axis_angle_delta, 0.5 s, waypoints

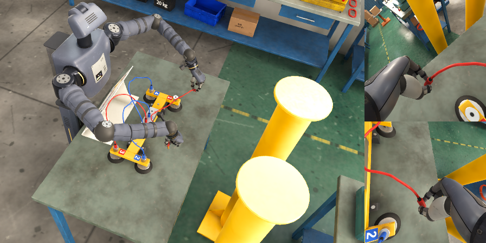R 581 -125 1010, -28 -17 -94, 53 79 -30, 3, tips 15 34 124, 16 60 126, 7 45 63, -10 43 56, -22 42 51. L 574 332 1001, -6 -12 -99, -98 20 4, 3, tips 14 -34 124, 16 -59 126, 7 -45 62, -10 -43 56, -22 -41 51. Base. Camera 862 -1107 2478, -14 61 -78, 93 35 11

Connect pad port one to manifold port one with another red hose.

right position: -3.9 10.3 1.0; rotation: 0.46 0.64 0.61 21.6; gripper: 0.0; thumb: 0.1 0.9 -0.2; index: 0.1 -0.9 -0.3; middle: 0.0 0.0 0.0; ring: 0.0 0.0 0.0; little: 0.1 -0.1 0.0
left position: -3.1 2.6 1.0; rotation: -0.92 0.26 -0.28 16.3; gripper: 0.0; thumb: 0.2 -1.0 -0.3; index: 0.2 1.0 -0.3; middle: 0.0 0.0 0.0; ring: 0.0 0.0 0.0; little: 0.0 0.0 0.0
base: 0.0 0.0 0.0
